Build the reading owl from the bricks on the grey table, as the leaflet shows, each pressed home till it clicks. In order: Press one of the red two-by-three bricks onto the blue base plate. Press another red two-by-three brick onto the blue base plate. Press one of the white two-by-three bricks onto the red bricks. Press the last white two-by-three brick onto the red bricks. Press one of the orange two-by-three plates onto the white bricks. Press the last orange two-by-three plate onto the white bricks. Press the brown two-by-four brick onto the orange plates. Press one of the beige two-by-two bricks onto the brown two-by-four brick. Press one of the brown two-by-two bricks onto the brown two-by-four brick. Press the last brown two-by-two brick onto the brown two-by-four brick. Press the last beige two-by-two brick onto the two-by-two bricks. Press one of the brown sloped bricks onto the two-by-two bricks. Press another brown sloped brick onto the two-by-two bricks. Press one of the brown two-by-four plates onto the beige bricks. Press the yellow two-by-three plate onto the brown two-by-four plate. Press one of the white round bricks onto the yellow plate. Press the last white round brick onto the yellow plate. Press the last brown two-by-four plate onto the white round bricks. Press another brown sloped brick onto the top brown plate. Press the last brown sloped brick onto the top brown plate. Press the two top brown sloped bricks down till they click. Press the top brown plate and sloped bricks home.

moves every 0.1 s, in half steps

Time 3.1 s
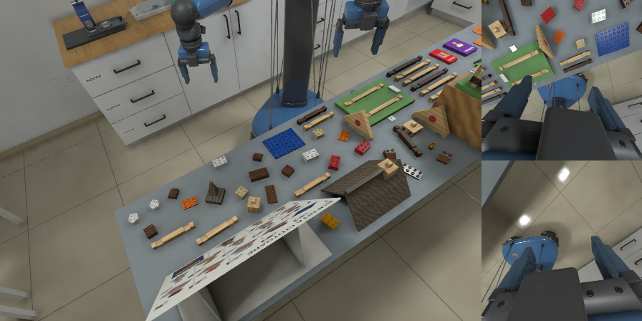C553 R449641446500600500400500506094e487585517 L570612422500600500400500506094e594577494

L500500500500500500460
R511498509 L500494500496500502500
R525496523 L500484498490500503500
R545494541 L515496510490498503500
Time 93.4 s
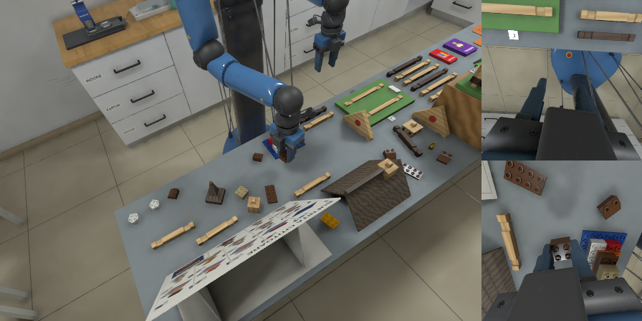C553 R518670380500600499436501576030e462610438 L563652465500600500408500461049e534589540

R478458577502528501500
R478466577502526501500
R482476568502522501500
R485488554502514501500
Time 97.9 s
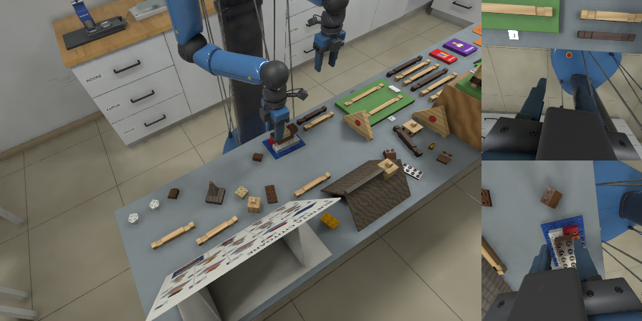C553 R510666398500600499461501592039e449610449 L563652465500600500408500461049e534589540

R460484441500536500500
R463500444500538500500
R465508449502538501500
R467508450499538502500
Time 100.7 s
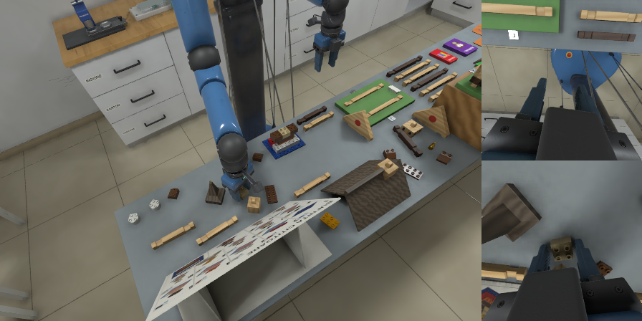C553 R480685354500600500562500579043e460609429 L563652465500600500408500461049e534589540

R500500500500500500460
R500500500500500500460
hold
R500500500500500500466
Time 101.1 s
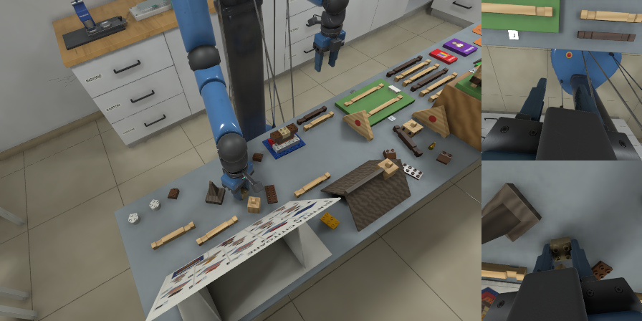C553 R480685354500600500562500579031e460609429 L563652465500600500408500461049e534589540

hold
R500496500
R503476503500498500500
R508456507500494500500
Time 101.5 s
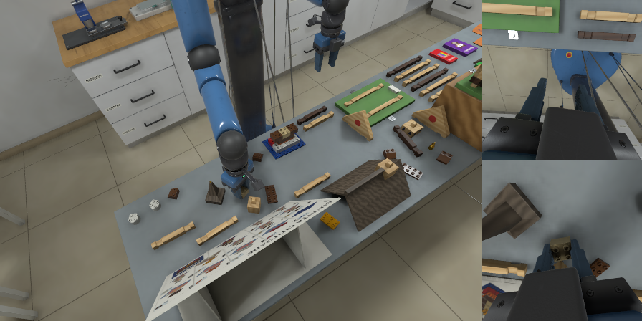C553 R481681354500600500561500579030e460609430 L563652465500600500408500461049e534589540

R529444519500482500500
R552440532500470500500
R563454538500464500500
R564470540502462501500
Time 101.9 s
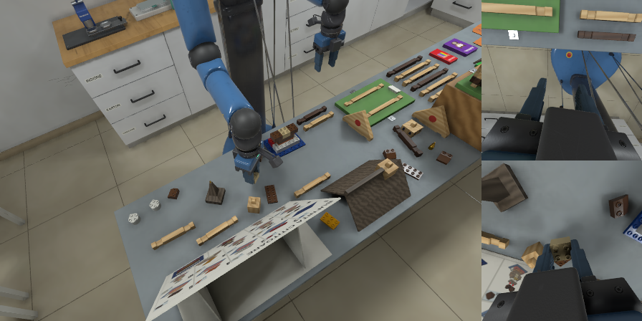C553 R492670361500600499541501591030e460610434 L563652465500600500408500461049e534589540

R562480540502462501500
R558486540501462498500
R550486544501462498500
R547486547500462500500
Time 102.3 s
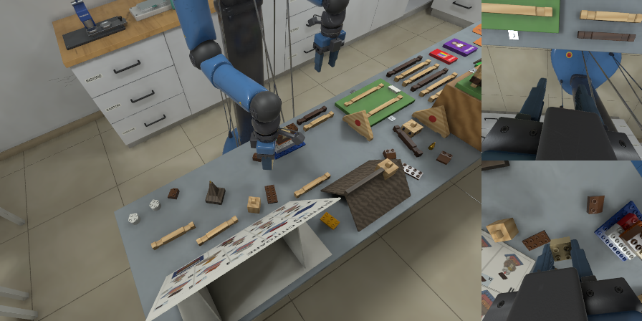C553 R504667370500600499513501599030e460610437 L563652465500600500408500461049e534589540

R543486552500462500500
R538484554503462499500
R534486559503464499500
R530486564500464500500
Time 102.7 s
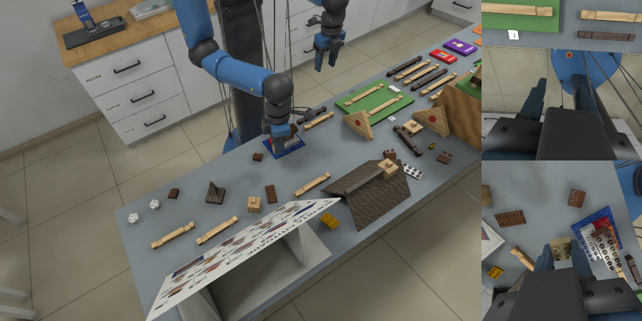C553 R513663383500600500484500599030e458610441 L563652465500600500408500461049e534589540

R527484572500462500500
R524484579503462499500
R522490578503470499500
R520498569500476500500
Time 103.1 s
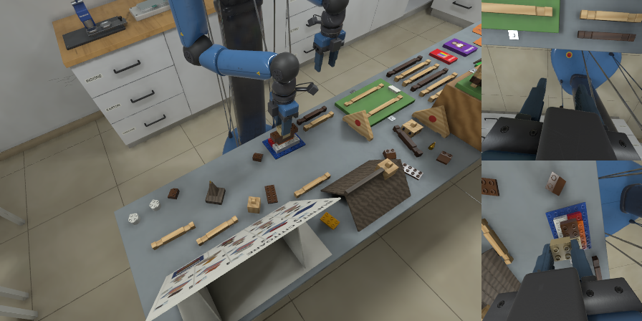C553 R517661398500600500461500592030e454610445 L563652465500600500408500461049e534589540

R513510547500486500500
R507520522
R502516507
hold
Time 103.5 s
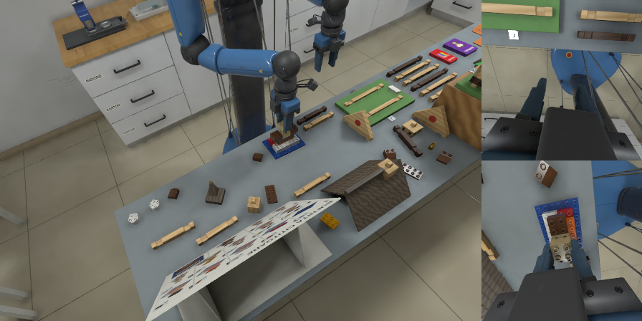C553 R519664405500600500455500589030e451610446 L563652465500600500408500461049e534589540

R500500500500498500500
hold
hold
R500506500
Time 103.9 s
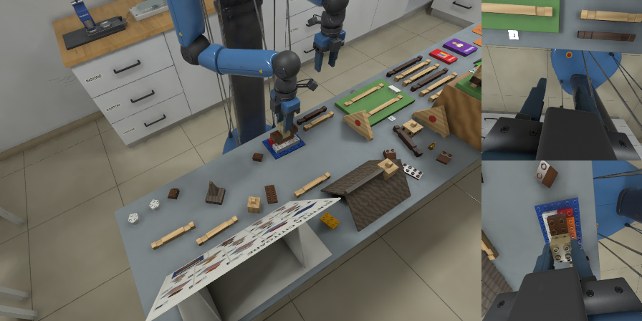C553 R519664405500600500454500589030e451610446 L563652465500600500408500461049e534589540

R501512498
R501512498
R502510501
R502508501
